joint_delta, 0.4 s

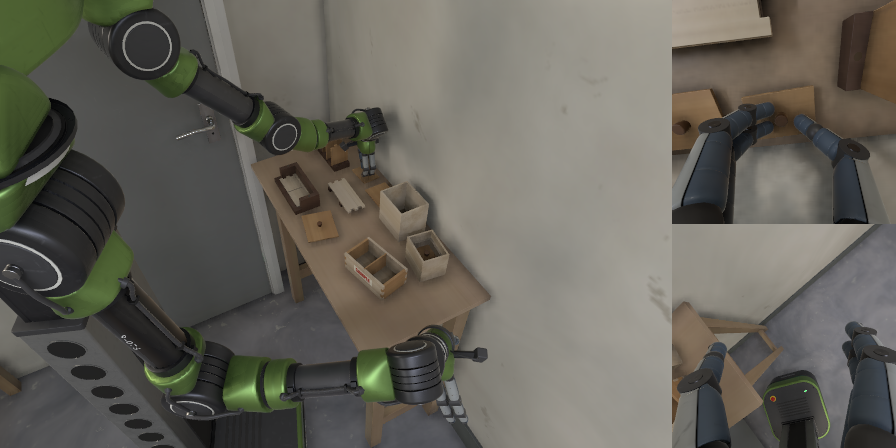R joints 9 4 103 44 -80 89, 591 -216 173, 42 0 -91, -23 -97 -11, 126, tips 0 -75 146, 12 74 147, -12 74 147. L joints 32 33 41 -41 -62 -98, 538 587 27, 0 0 -100, -14 99 0, 21, tips 0 20 145, 12 -19 146, -12 -19 147. Torso joints 756. Base. Camera 360 -572 1005, 4 68 -73, 99 -10 -4

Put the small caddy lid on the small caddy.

L500500497499502501492t500496500i500505500m500504500 B500500500
